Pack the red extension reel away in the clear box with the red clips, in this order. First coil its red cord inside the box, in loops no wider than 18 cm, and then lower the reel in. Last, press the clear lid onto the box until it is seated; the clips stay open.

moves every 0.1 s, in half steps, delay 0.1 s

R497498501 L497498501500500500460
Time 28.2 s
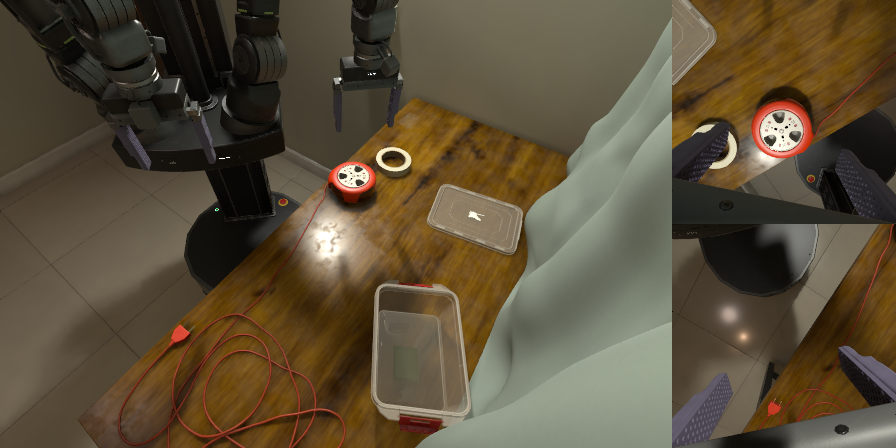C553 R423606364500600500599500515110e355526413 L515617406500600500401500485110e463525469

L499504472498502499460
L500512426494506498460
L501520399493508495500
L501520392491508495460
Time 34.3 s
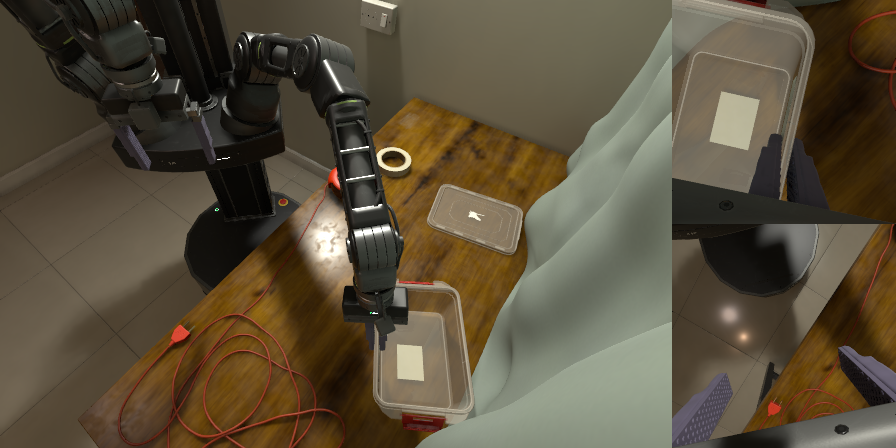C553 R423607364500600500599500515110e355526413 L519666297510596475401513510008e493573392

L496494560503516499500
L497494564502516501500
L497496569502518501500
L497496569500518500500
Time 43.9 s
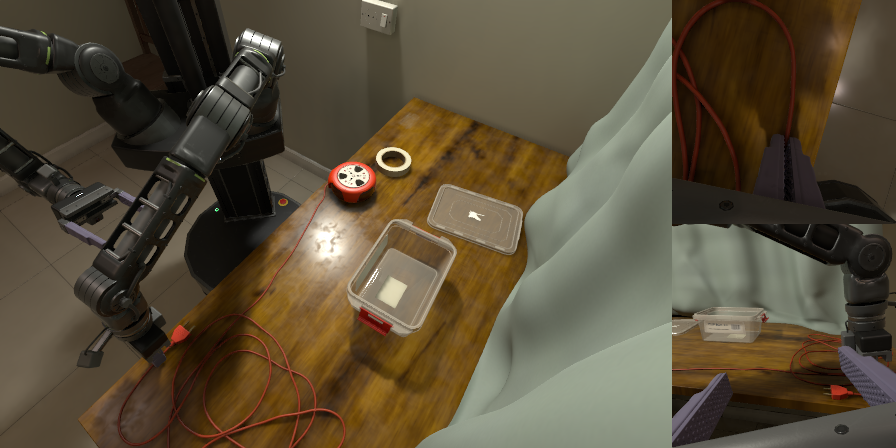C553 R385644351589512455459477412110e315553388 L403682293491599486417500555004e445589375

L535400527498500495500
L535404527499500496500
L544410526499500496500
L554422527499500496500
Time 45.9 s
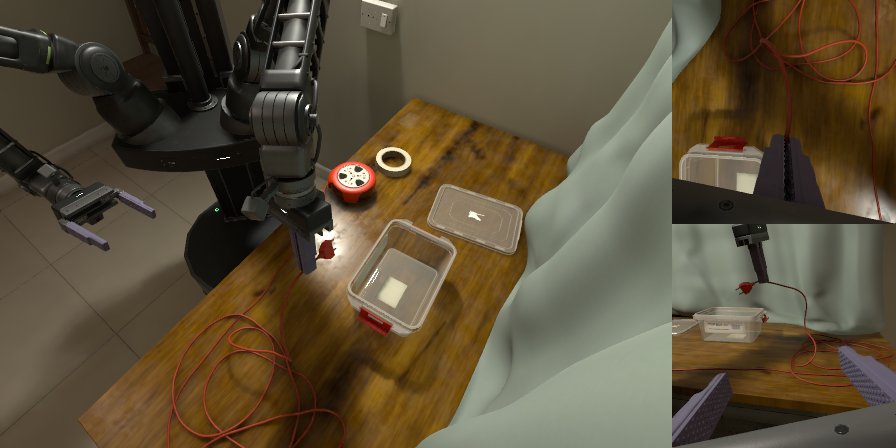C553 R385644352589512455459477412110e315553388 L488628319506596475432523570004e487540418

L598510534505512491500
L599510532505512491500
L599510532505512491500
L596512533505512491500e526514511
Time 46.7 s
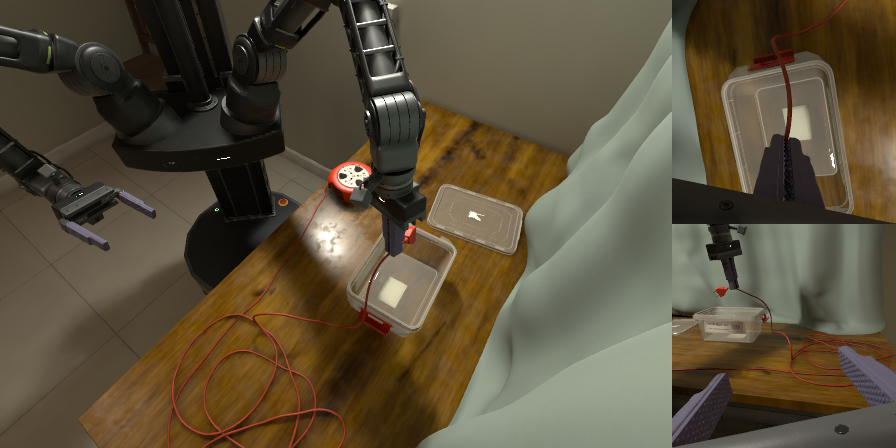C553 R386644352589512455459477412110e315553388 L528636333512597481448522583004e497544424

L521588531518514508500
L511596529518514508500
L505598527514508507500
L502596520509502505500
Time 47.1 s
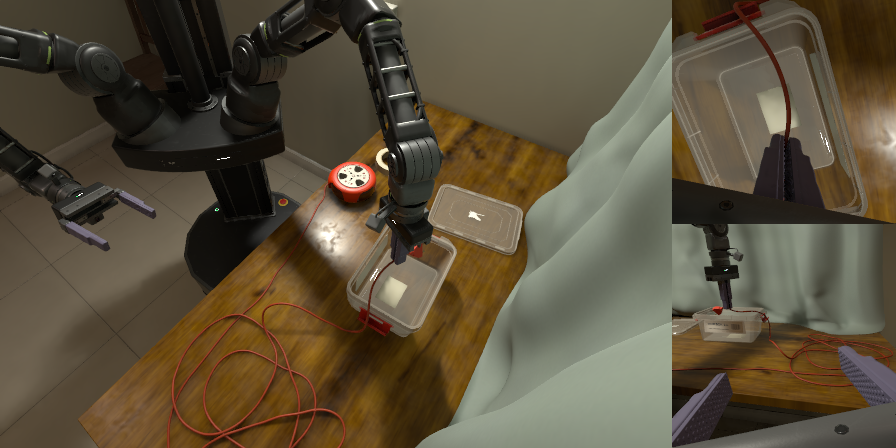C553 R386644352589512455459477412110e315553388 L532657339504600494456507590004e503554418

L500598517507500505500
L500592513507502505540
L502556505503500503540
L509518499500500500540
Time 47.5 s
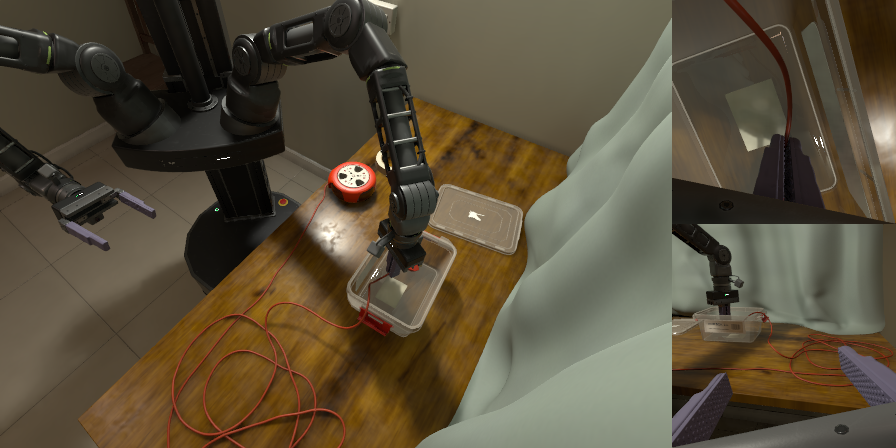C553 R386644352589512455459477412110e315553388 L533677342500600501457500590004e507566412

L513498494500500500540
L513496492500500500540
L508498494498500499534
L503492499
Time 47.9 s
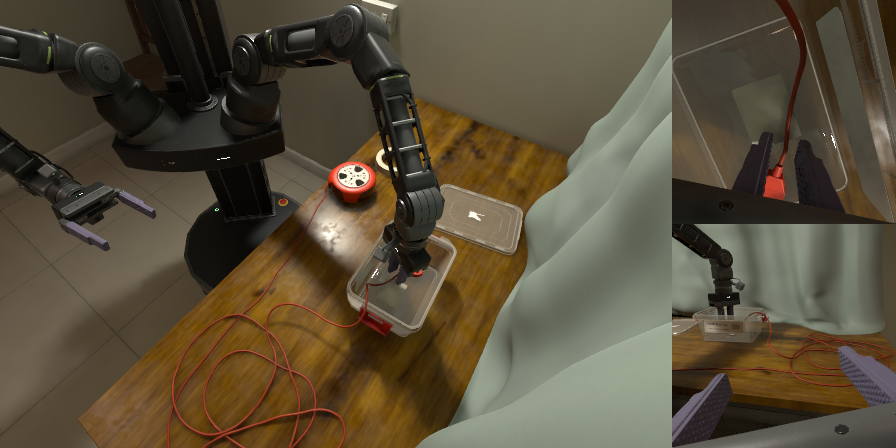C553 R386644352589512455459477412110e315553388 L535678341500600500457500590029e508569410

L500456500
L500418500500500500500
L499402502
L496404505500500500478
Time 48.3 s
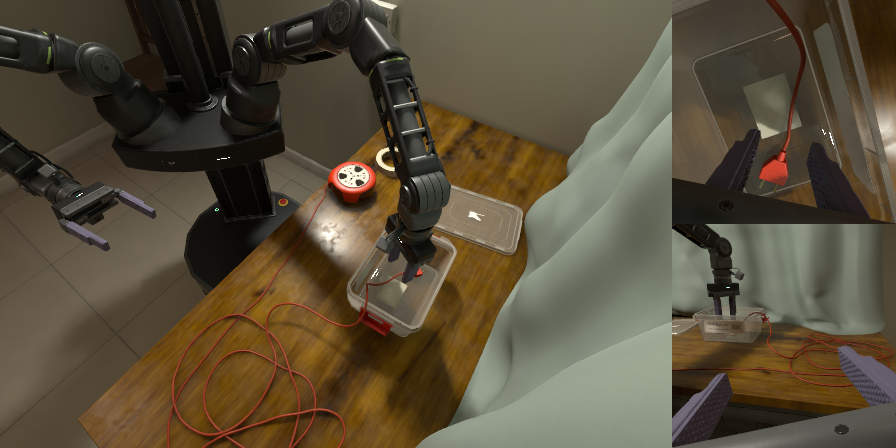C553 R386644352589512455459477412110e315553388 L536664340500600500457501590050e506562413

L487412513
L476420521497500497500
L462434536491500495500
L451444551490500492500
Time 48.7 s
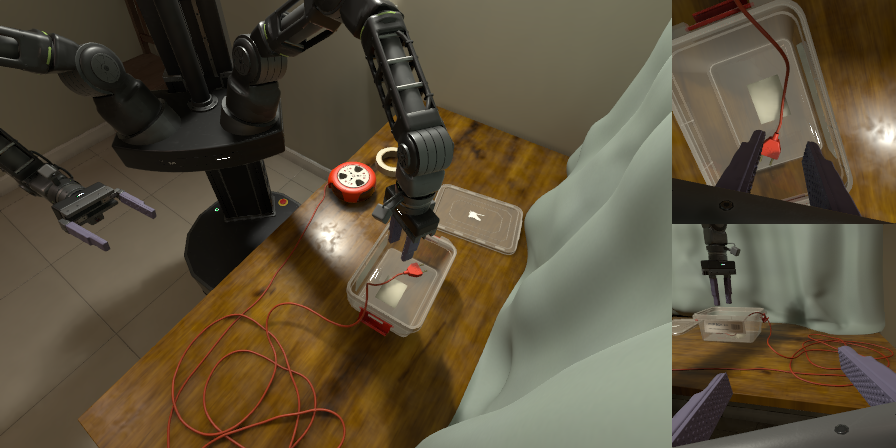C553 R386644351589512455459477412110e315553388 L532648343502600497457504590036e503553418

L444450557490500492500
L446454553489500494500
L465472534493500495500
hold
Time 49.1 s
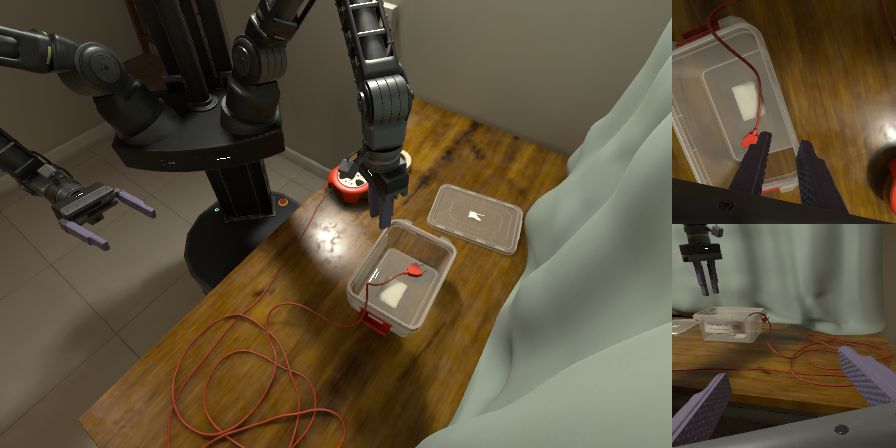C553 R385644352589512455459477412110e315553388 L521638355509599488458514589028e491536436

hold
hold
L476504483497462508500
L453510465494422511500
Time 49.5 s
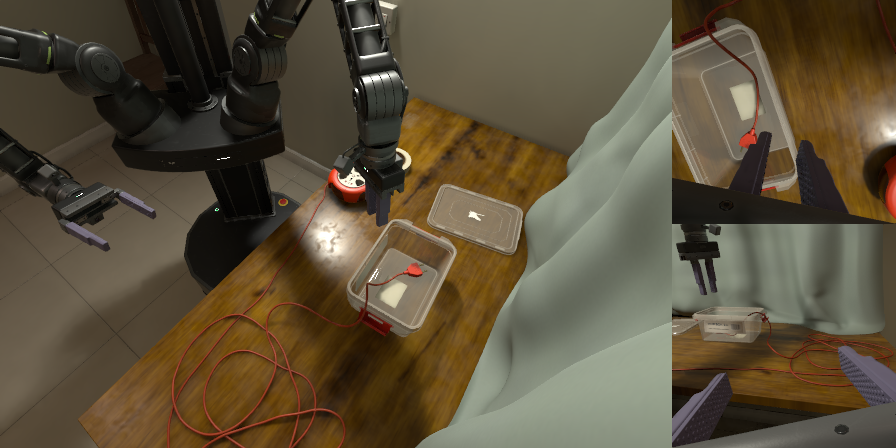C553 R386644352589512455459477412110e315553388 L519638353508599489447514584028e491536435

L445514458494410511500
L444514460494410513500e505514466
L446514460494408513500
L449514459495408513500
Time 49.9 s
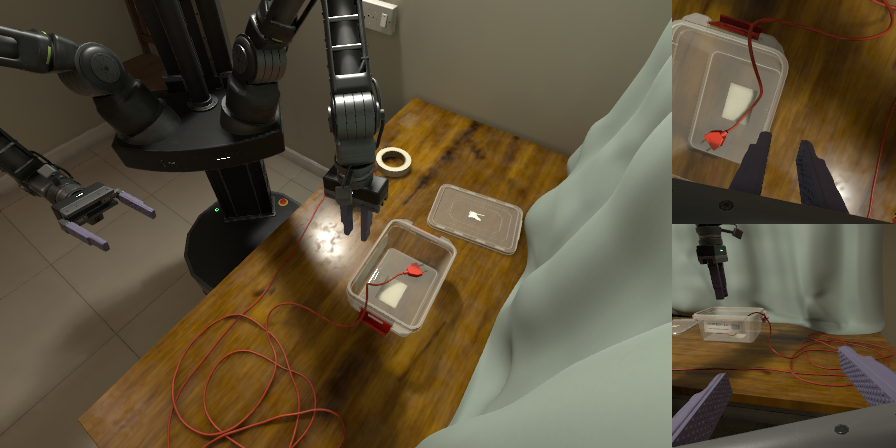C553 R386644352589512455459477412110e315553388 L507642344506599490405509530028e492539427

L443516457495410513500
L443518457496408511500
L441522456496408511500
L441528456496410511500
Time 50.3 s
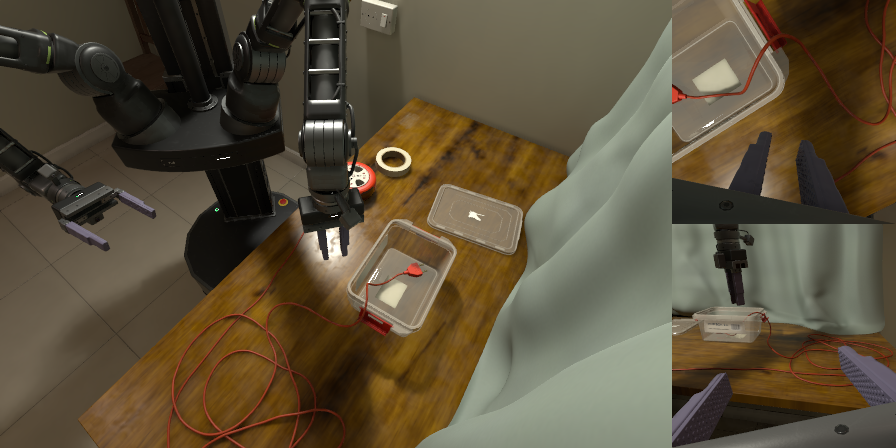C553 R385644352589512455459477412110e315553388 L496645335505599491404502470028e490541420

L445536458499414510500
L448544461503418510500
L446562460507422509500
L445576462508428507500
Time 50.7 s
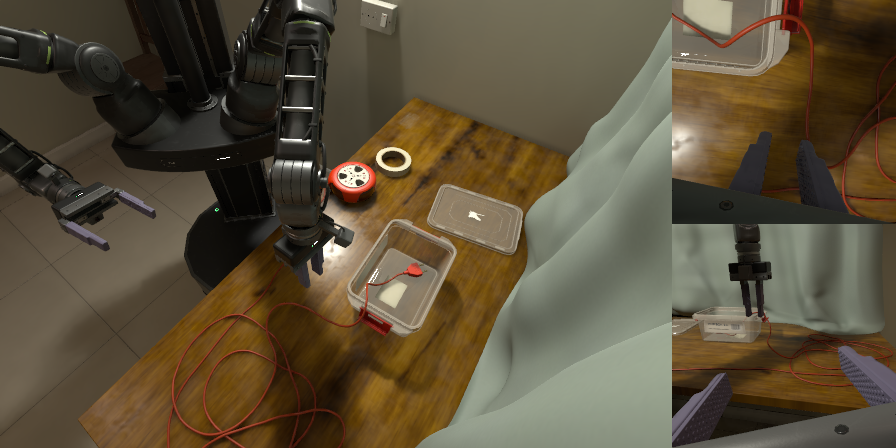C553 R385644352589512455459477412110e315552388 L482657324502600496448497415028e484550402

L457578470507442505500
L474572483504460501500e487550453
L487562494502480501500
L498548499499494502472
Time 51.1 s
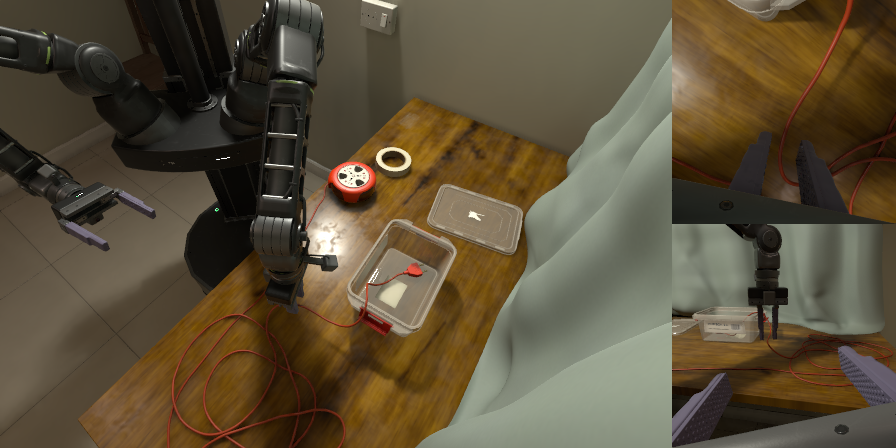C553 R385644352589512455459477412110e315552388 L475673320500600501477501403028e480561391

L501526503
hold
L499498502498500499500
hold
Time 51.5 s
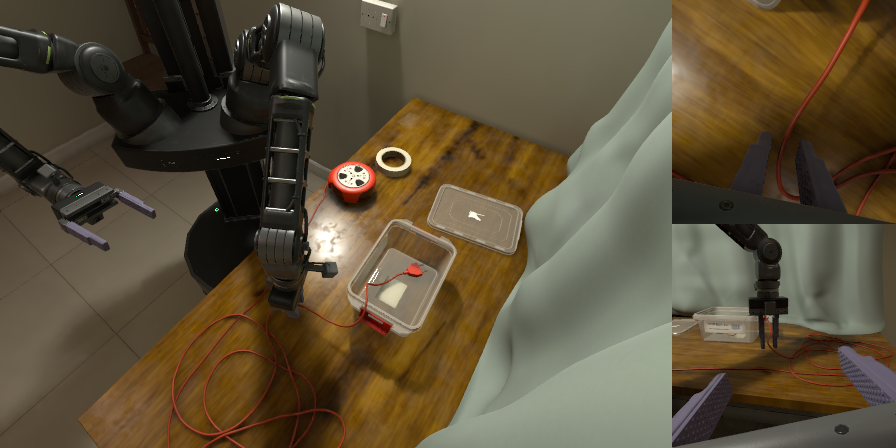C553 R385644352589512455459477412110e315552388 L475677320500600500478500403022e480562390

hold
hold
hold
hold
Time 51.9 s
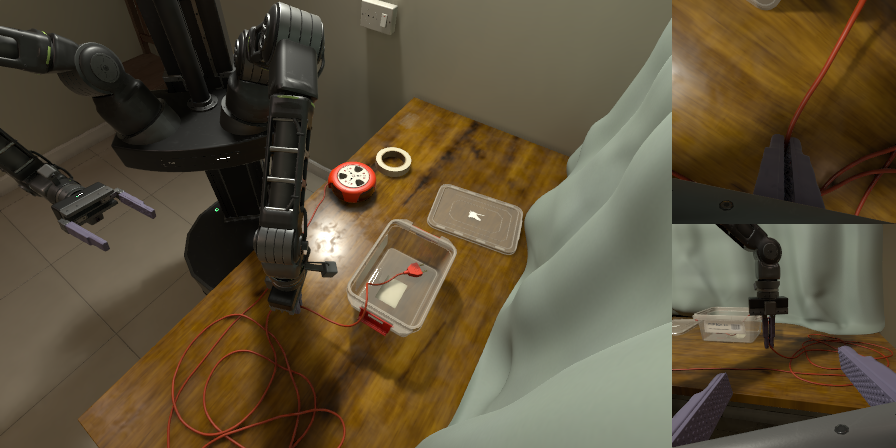C553 R385644352589512455459477412110e315553388 L475676320500600500478500403004e480562391

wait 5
L511454504494490498500
L521410505490480499500
L523392508488476498500
L523396506488476498500
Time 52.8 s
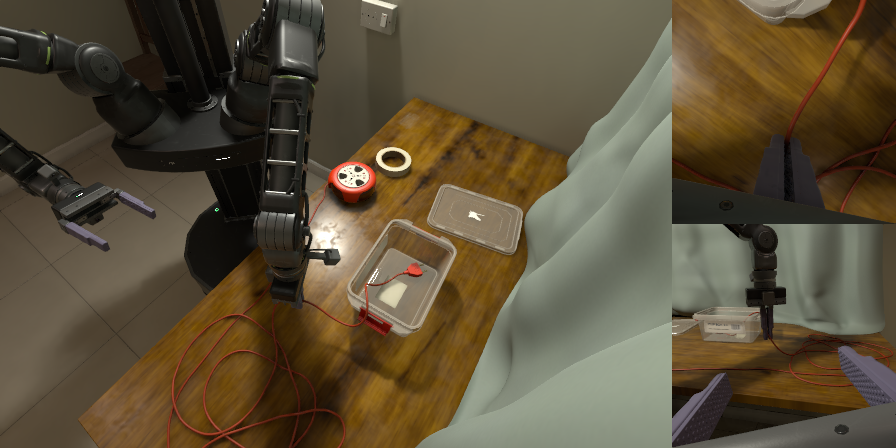C553 R385644352589512456459477412110e315553388 L478664320501600495487495401004e480551399

L531400502488476498500
L542406500487476500500
L554414496486476497500
L569422490487476495500
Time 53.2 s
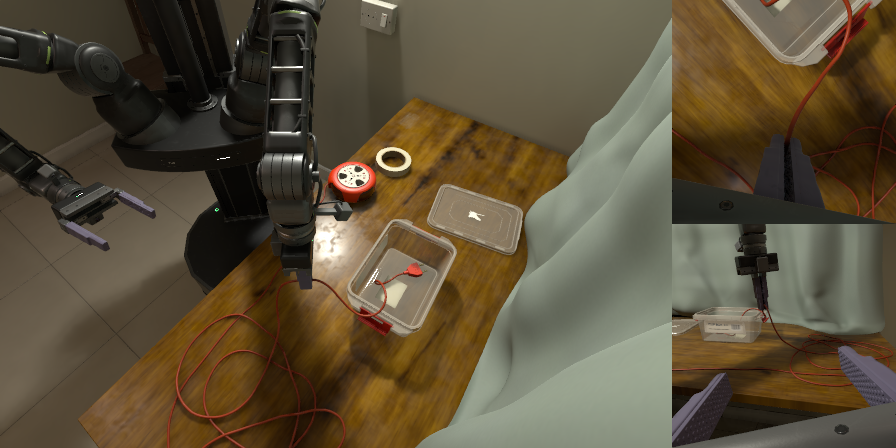C553 R385644352589512455459477412110e315553388 L485645320504599486503486401004e480543407

L577428484485478495500
L582430484485478495500
L584430484483476494500
L584430484482476496500
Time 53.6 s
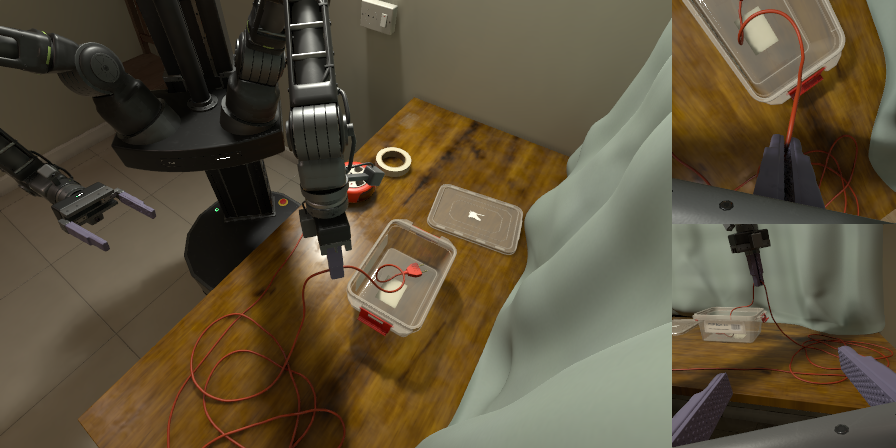C553 R385644352589512455459477412110e315553388 L501629317510597477520475405004e481540414

L584430483482478496500
L584434484482478496500
L583450486484478499500e518508504
L584470491485478499500
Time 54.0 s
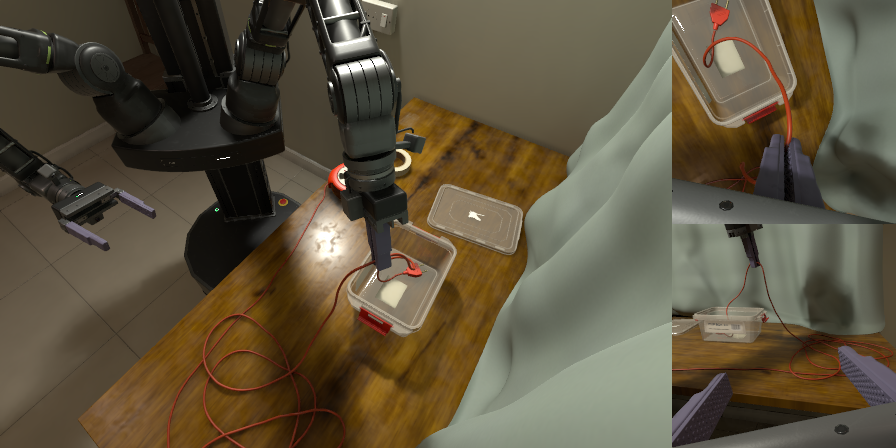C553 R385644352589512455459477412110e315553388 L519614313518593467535463414004e483539416

L586502496493480502500
L586528502501480504500
L584548514504480506500
L578556525507482505500
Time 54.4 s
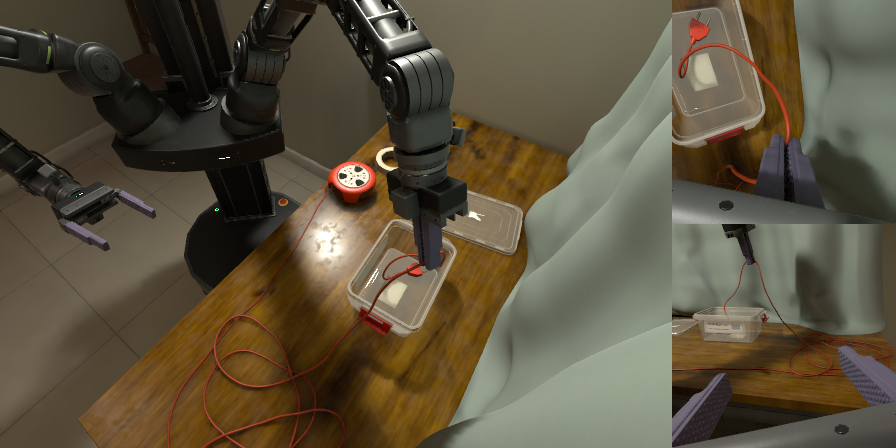C553 R385644352589512455459477412110e315553388 L538614312521591465549459423004e488545412

L568560541509496503500
L557562556513508500500
L547562567515514499500
L533564577517516500500
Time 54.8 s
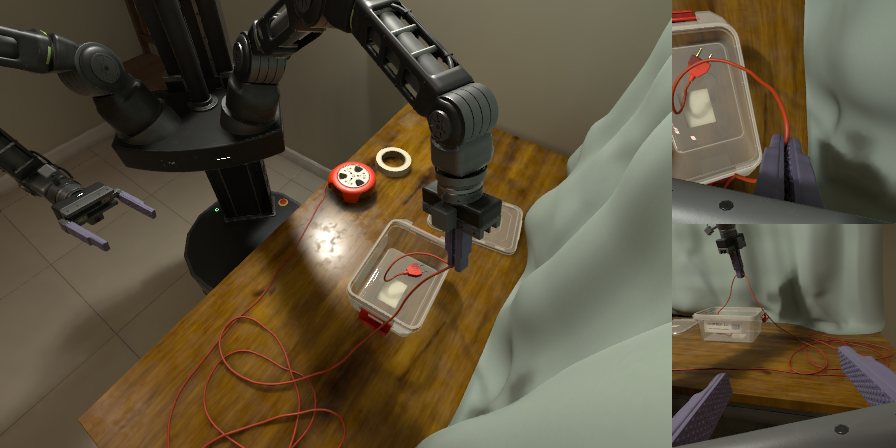C553 R386644352589512455459477412110e315553388 L555629322520595474552468421004e496553410

L514562583518522502500
L495556583518528504500
L473556577519530507500
L456558567519528507500
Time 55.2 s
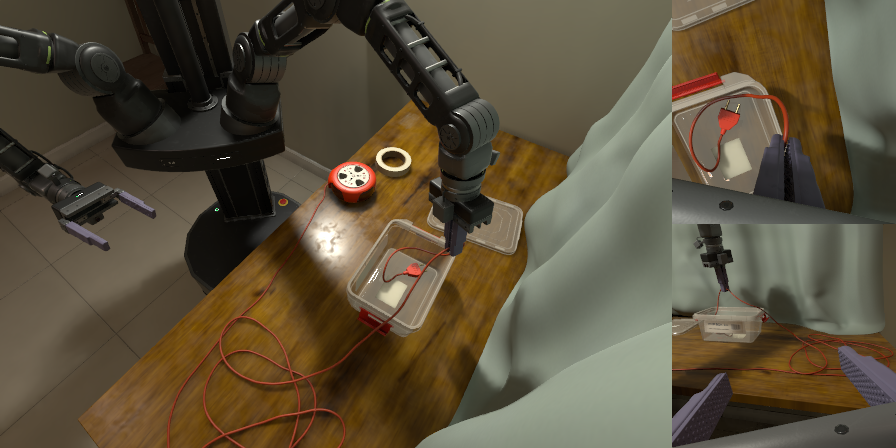C553 R386644352589512455459477412110e315553388 L557641337516597483539478411004e498551415

L439562547516522510500
L431568529513510511500
L436578514514488513500e507528473
L444586504514466515500
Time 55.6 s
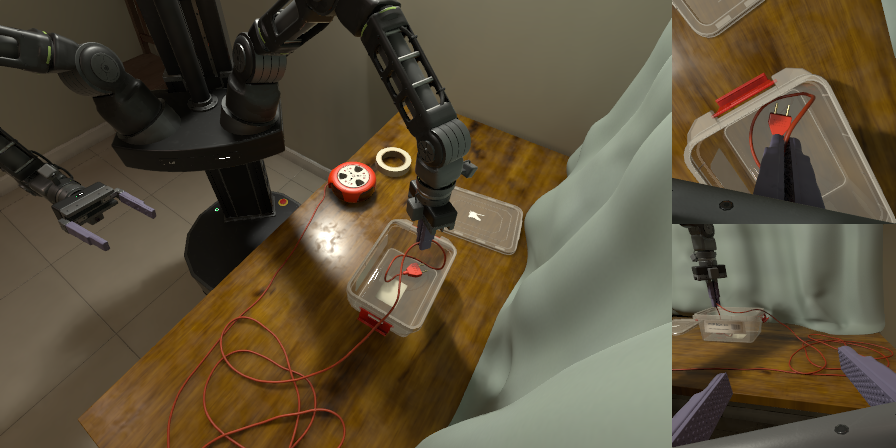C553 R386644352589512455459477412110e315553388 L545655348507599493526491404004e498550416

L450588485509448511500
L455576470502444505540
L476544477498464499540
L499512489499488497540
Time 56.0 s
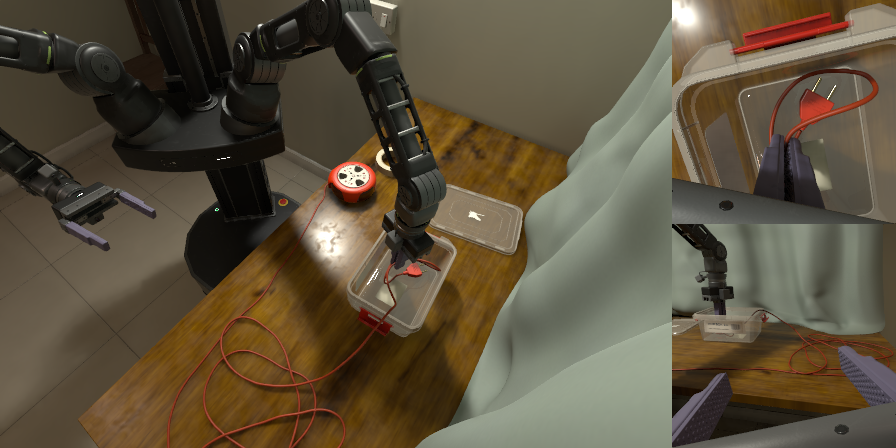C553 R386644351589512455459477412110e315553388 L534674345499600501557501418004e499560406

L511498491498498499540
L514498490498500499536
L510498495
L504492501
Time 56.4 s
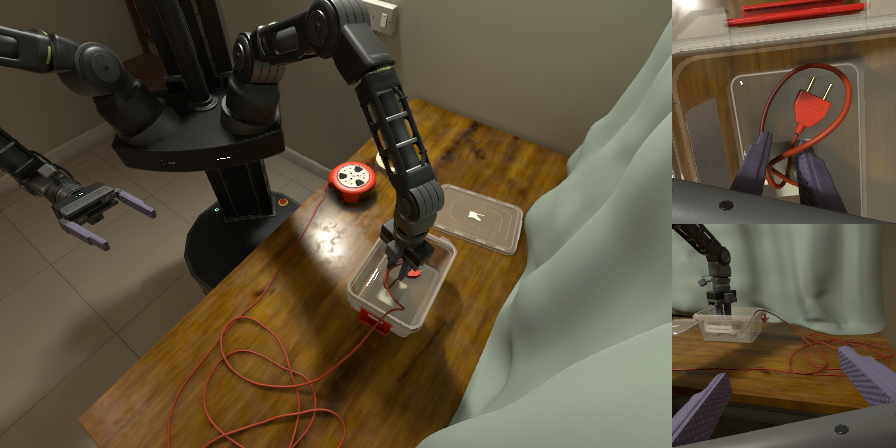C553 R386644352589512455459477412110e315553388 L536676342500600500561500421035e499563404

L501458503
L499424502
L497406501
L497408503500500500478
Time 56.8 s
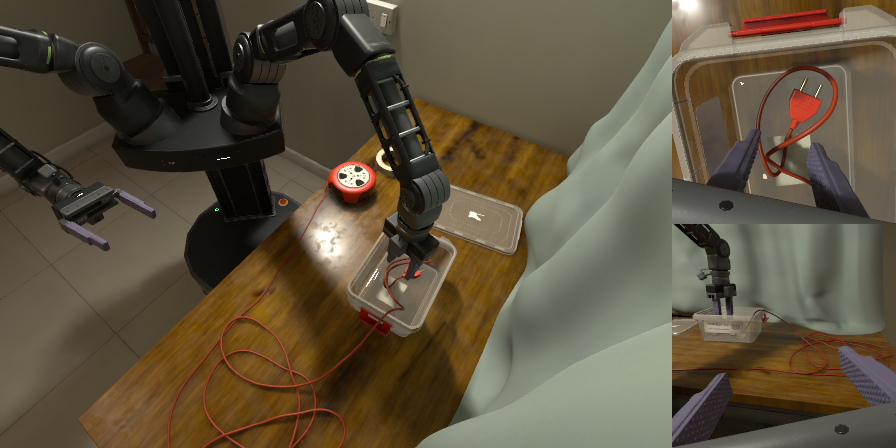C553 R386644352589512455459477412110e315553388 L536667342500600500561499421049e498558406

L488416511498500499500
L474426521497500497500
L458438536493500495500
L446448545489500494500
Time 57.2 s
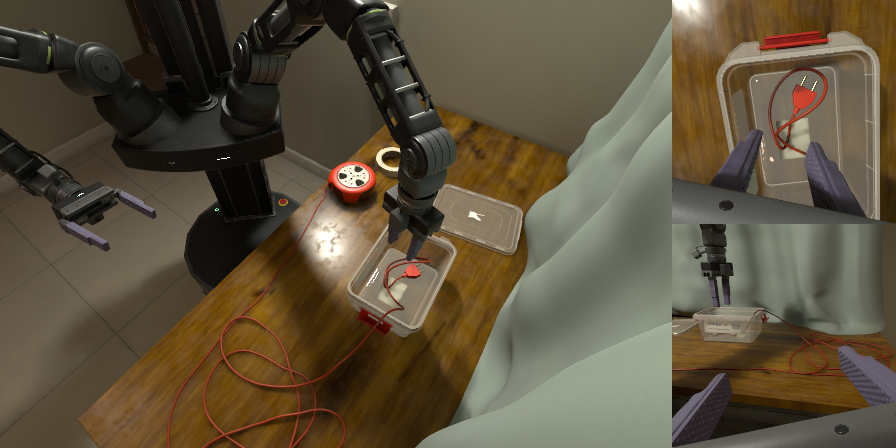C553 R386644351589512455459477412110e315553388 L532648345502600497561496421037e492544417

L441452549490500492500
L444456546490500492500
L465472528
L488490511
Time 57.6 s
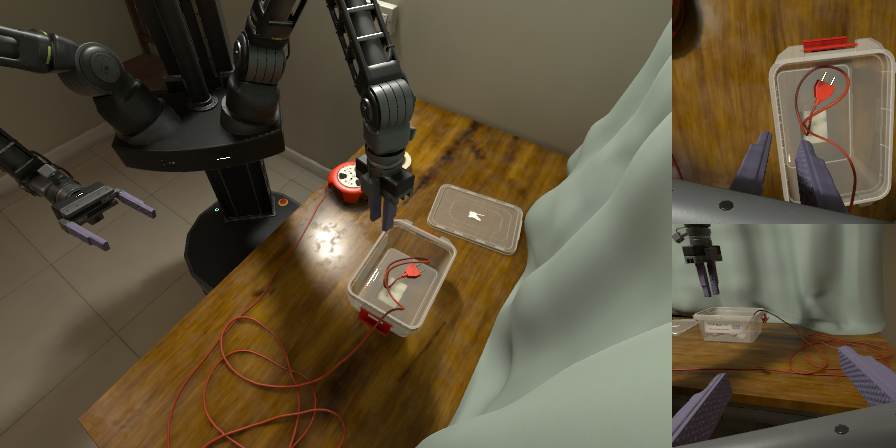C553 R385644352589512456459477412110e315553388 L521639354508599489561487422027e486534431

hold
hold
L486506461498506499500
L471514420496510499500
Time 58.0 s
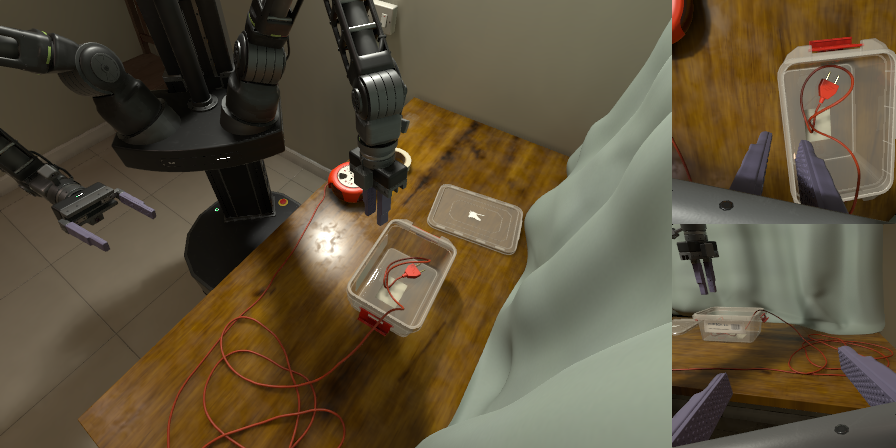C553 R386644351589512455459477412110e315553388 L520638355508599489561486422027e485533433

L463518405496512499500
L463516405496512499500
L465514405496512499500e503538436
L465514405494512498500
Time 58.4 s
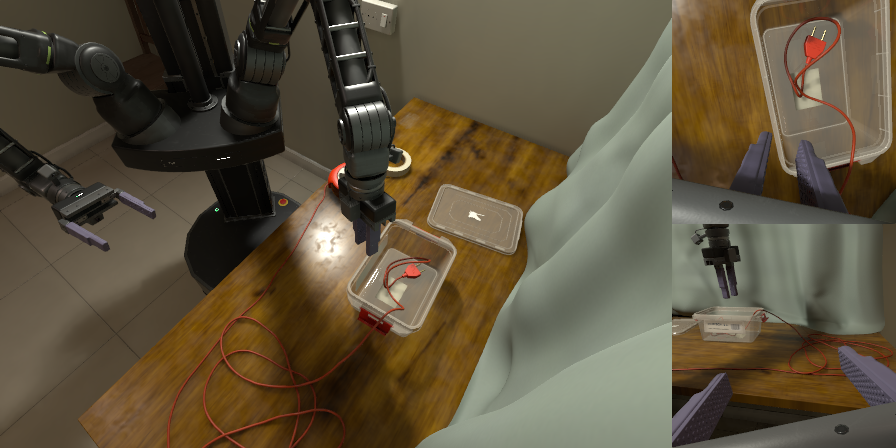C553 R386644351589512455459477412110e315553388 L513641336507599486554485417027e485539419

L465516405494512498500
L463516405494514498500
L464524409494514500500
L464532414492512499500
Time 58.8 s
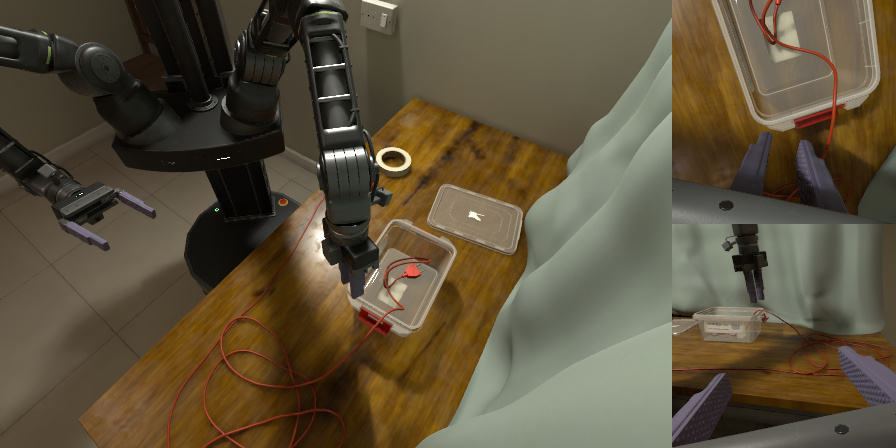C553 R385644352589512455459477412110e315552388 L504646312507598483544482412027e484552400

L466542421490510503500
L465554424487510508500
L465570424486512510500
L466578427487510508500
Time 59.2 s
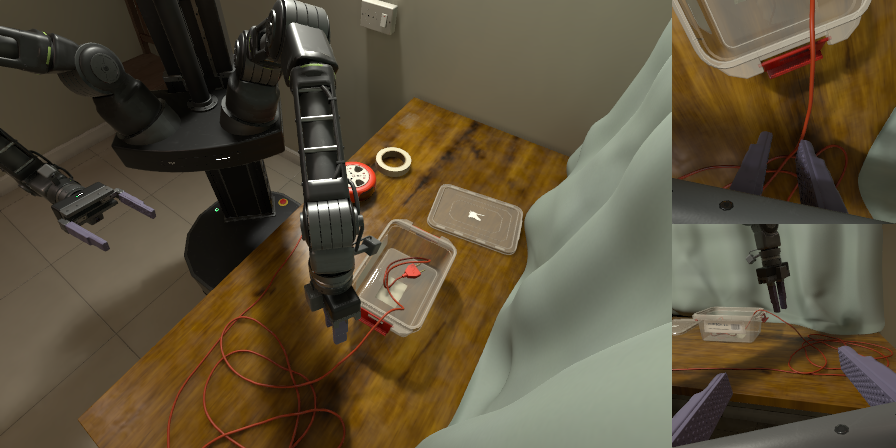C553 R385644352589512455459477412110e315552388 L497655296502597477539478410027e482563391

L476576441487508506500
L491570459490506505500
L500558475
L505544487497500501473
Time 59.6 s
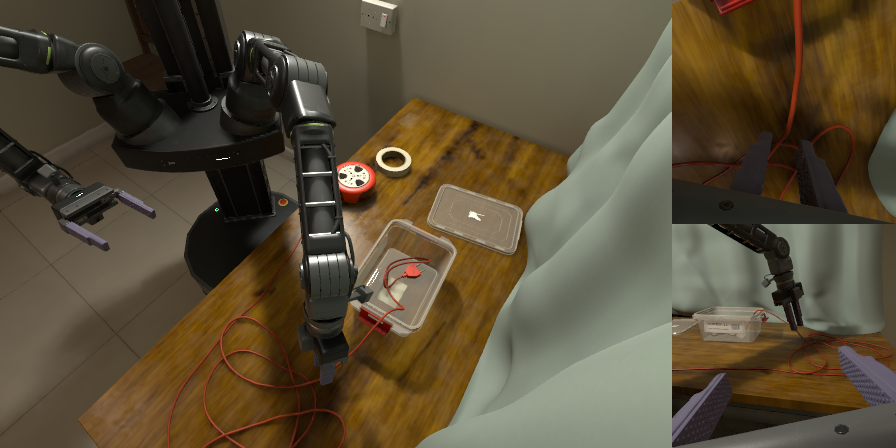C553 R385644351589512455459477412110e315552388 L492671283495595470534474410027e481581383

L504524495
L503508499498500499500
hold
hold
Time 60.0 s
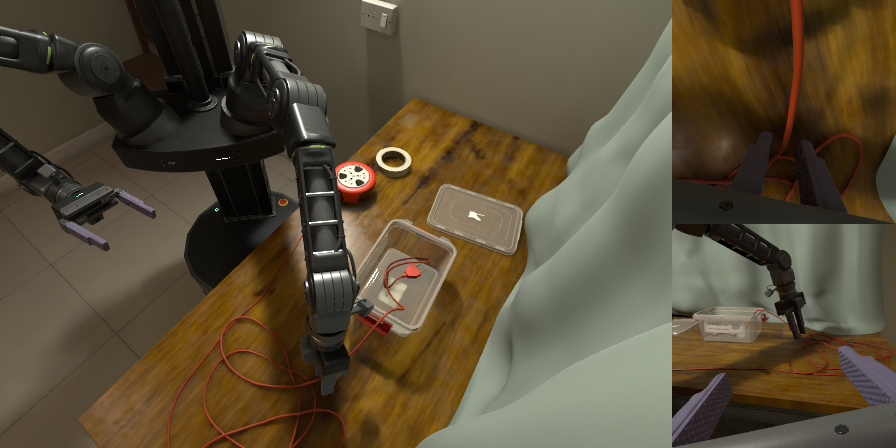C553 R385644352589512455459477412110e315552388 L492678281495595469534473410026e480587381

hold
hold
hold
hold
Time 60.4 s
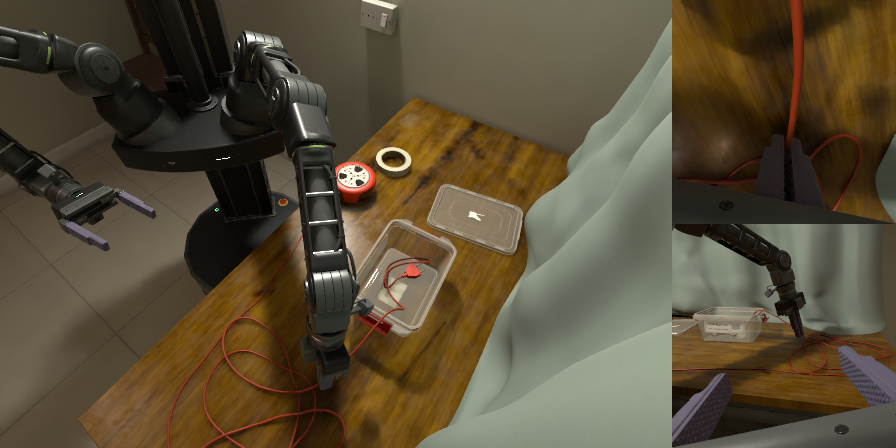C553 R385644352589512455459477412110e315553388 L492678281495595469534473410004e480587381

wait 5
L506456513501496496500
L513414524505492493500
L516396527505490493500
L516402527505490493500
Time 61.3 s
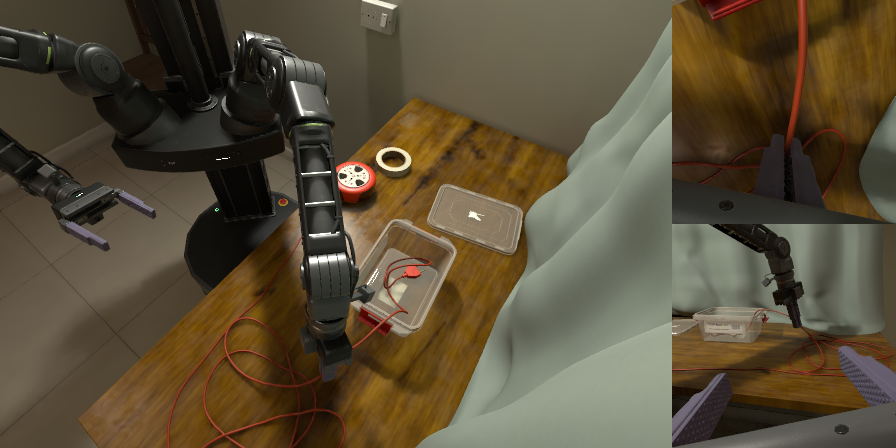C553 R385644352589512456459477412110e315553388 L495663284500596470537472411004e480575384

L520404528505490491500e498444525
L525406532505490491500
L534412535500490494500
L543420540498490495500
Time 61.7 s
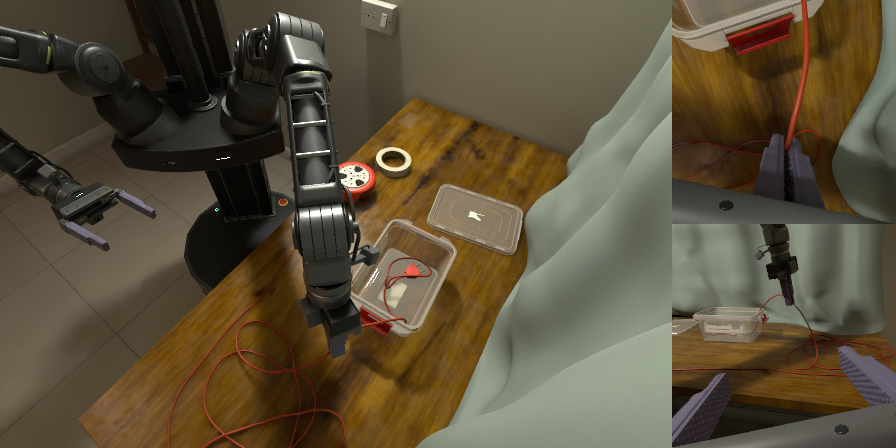C553 R385644351589512455459477412110e315553388 L499646289507596472541472413004e480565389

L554426546496490494500
L560430548495490496500
L561432549495490496500
L561434549493492495500
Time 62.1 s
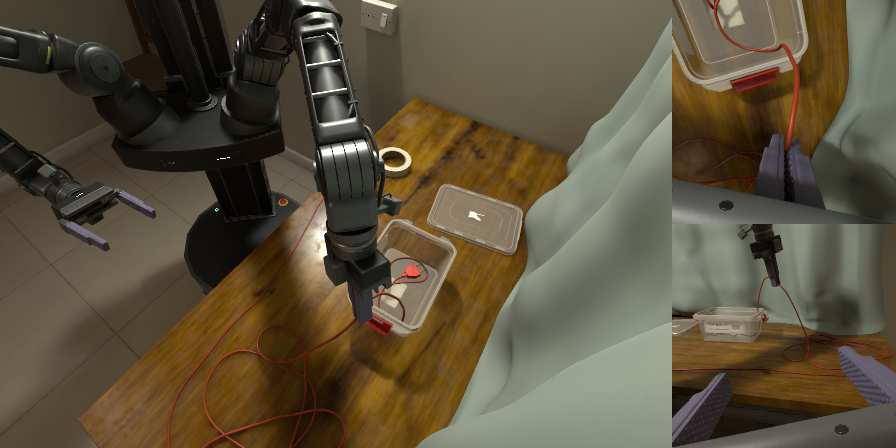C553 R385644352589512456459477412110e315553388 L511630299513594469547467418004e483552400

L562436547493492495500
L565442546495490496500
L567460540497492497500
L572484531499492497500
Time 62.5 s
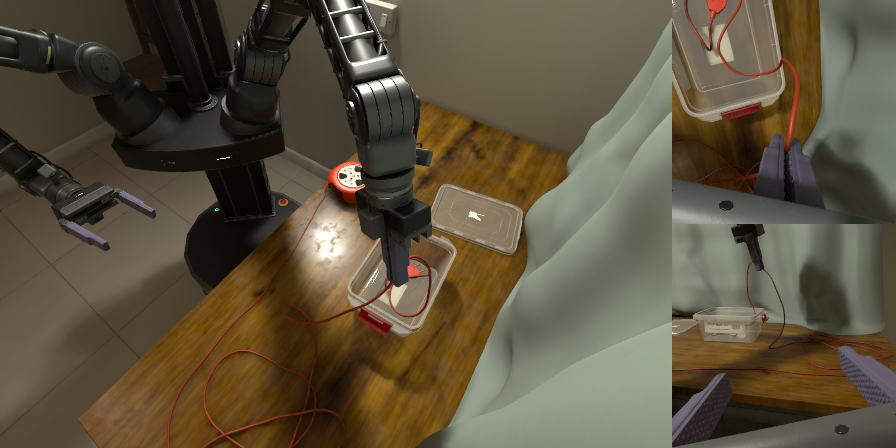C553 R385644352589512455459477412110e315553388 L525617309518592466551461423004e485544411

L578512520503492499500
L581534515506492500500
L578548519508494501500
L572554529510498501500
